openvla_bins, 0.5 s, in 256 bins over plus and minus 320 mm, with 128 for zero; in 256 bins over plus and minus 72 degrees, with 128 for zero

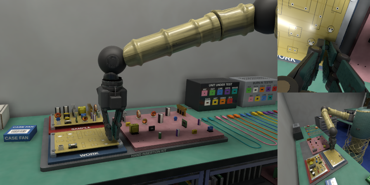R -86 128 731, -4 97 24, 94 -5 34, 8. Camera 359, 3 -97 -23

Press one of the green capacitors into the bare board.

128 125 127 128 128 128 53
